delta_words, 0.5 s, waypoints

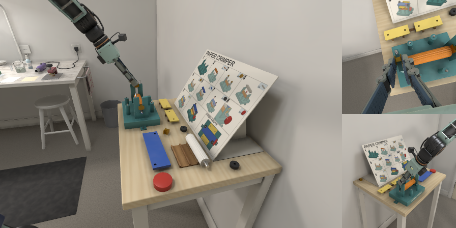R -163 261 762, 53 84 14, 26 0 -96, 16. Base. Camera 399, 1 49 87, 100 -2 0

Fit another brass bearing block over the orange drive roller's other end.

R down 12 near 1 cw 1 tipleft 1 close 6 B500500500
